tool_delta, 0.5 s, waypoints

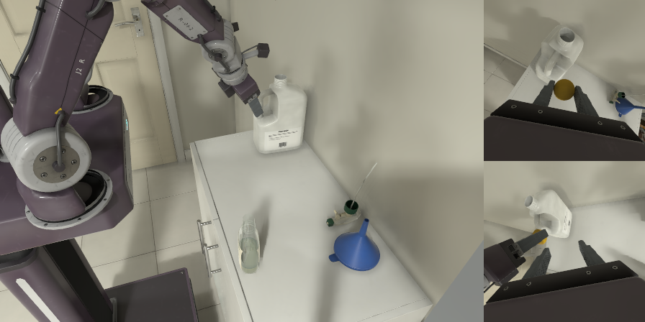R 11 440 782, 25 82 51, 54 33 -78, 67. L 12 465 895, 51 85 15, 51 -16 -84, 47. Camera 1529, -2 64 77, 100 3 0

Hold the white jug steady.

R515421643475540480481 L606496495530496466490
